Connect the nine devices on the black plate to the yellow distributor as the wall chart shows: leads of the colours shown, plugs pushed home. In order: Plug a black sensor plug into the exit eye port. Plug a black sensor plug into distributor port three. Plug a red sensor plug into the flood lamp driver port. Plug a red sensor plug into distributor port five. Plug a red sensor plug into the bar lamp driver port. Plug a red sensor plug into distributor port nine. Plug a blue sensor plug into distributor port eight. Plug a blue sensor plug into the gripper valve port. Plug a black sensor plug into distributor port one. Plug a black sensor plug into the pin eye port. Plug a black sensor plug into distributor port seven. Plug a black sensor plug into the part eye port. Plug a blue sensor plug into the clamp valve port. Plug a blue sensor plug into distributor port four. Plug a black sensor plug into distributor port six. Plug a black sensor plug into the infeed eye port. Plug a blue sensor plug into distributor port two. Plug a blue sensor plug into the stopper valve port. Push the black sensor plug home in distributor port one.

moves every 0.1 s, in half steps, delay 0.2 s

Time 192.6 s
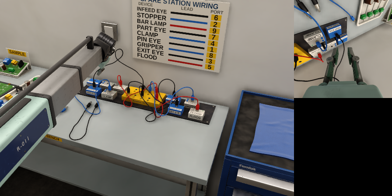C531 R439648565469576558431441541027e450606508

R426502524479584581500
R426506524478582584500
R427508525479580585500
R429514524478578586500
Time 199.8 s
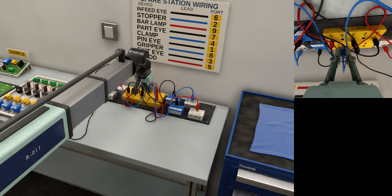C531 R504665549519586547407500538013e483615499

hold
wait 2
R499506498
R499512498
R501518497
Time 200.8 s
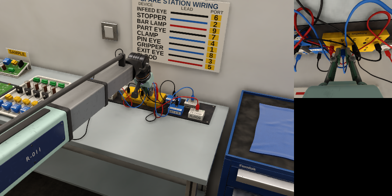C531 R504669548519586547407500538013e483619499

R500530500
R500530500
R500530500
hold
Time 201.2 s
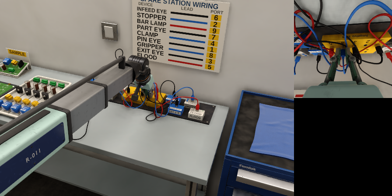C531 R504671548519586548407500538013e482621499

R500520500
R500512500
R500504500
R500500500
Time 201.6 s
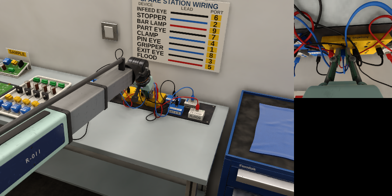C531 R504672548520585548407500538013e482622498

R500496500
hold
hold
R500502500
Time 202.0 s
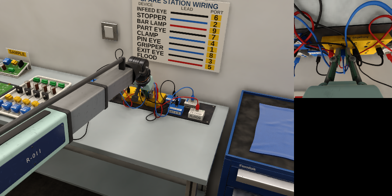C531 R504672548519586547407500538013e483621499

R499508498
hold
hold
hold
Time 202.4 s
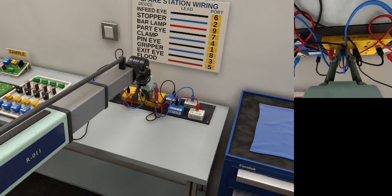C531 R504672548519586547407500538013e483621499

R500508500498500501515
hold
hold
hold
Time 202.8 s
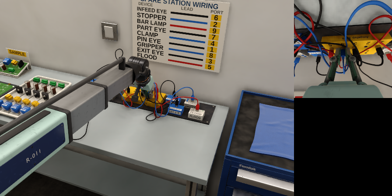C531 R504672548519586547407500538017e483622499

hold
hold
R500484496
R497462490
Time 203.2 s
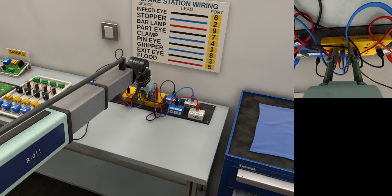C531 R503673548519586547407500538028e483622499

R494428481
R490400474499496498500
R479386471499478487500
R470384471499456473500
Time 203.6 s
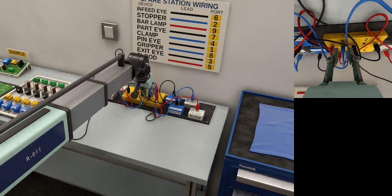C531 R503664546519586547407500538028e482614497

R454404476497434458500
R444428481495420447500
R434456489494412441500
R427474493494410437500
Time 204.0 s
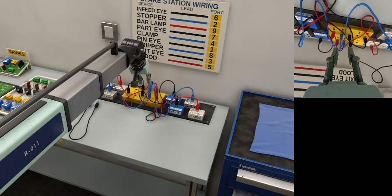C531 R496648542520583551402518508028e475601490

R422486496495410434500
R418496498496410431500
R417500499496412431500
R417502499495414430500
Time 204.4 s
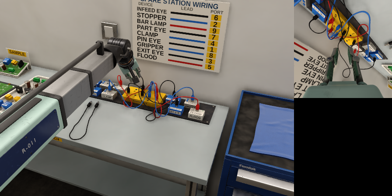C531 R485644541521578559422550462028e464601484

R417502499495416427500
R417502499494418425500
R417504499495418422500
R418504501494420421500
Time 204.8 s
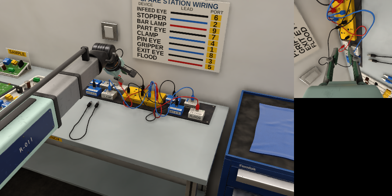C531 R471645541522571567472570434028e452605479

R419506500495422418500
R419512500495424418500
R421522499494426416500
R426532499496428415500
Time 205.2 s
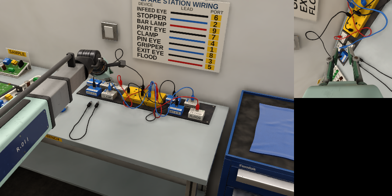C531 R458646541521564574533566433028e441609475

R433544499496430412500
R444556499496434412500
R456568500497440417500
R468576500498446423500
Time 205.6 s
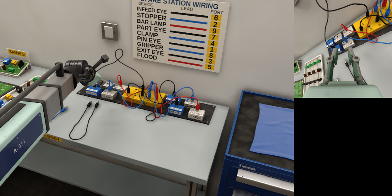C531 R447652541520556580581537454028e432618471

R478580498497460442500
R487576498499474462500
R493560499
R497542499500494491500
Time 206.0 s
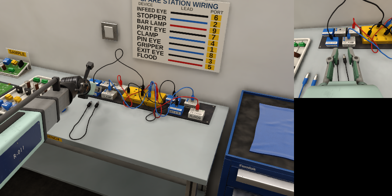C531 R443664541519551584597504476028e429631469

hold
R500510500
hold
hold
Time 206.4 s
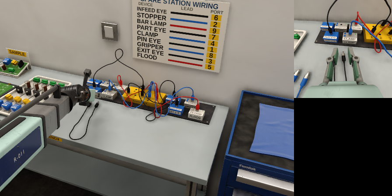C531 R443669541519550585598500479028e429636469

hold
R500512500
R500524500
R500536500
R502544499
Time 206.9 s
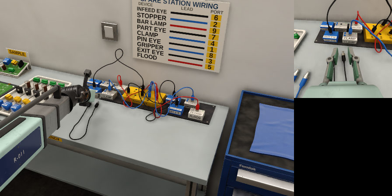C531 R443671541519550585598500478028e429637469

R501548497500498500500
R501548497
R499540498
R500532500
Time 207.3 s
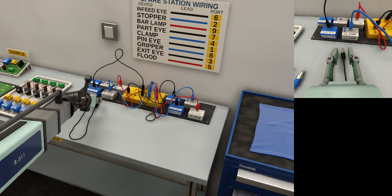C531 R443678541518550585598500479028e429643469

hold
R500510500
hold
hold
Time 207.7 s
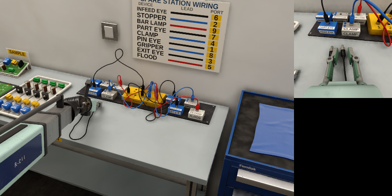C531 R443682541518550585598500479028e429646469

hold
R500500500500500500472
hold
hold
hold
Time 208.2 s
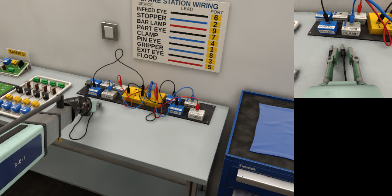C531 R443682541518550585598500479022e429646469

hold
hold
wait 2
R500480500
R500458500499502503500
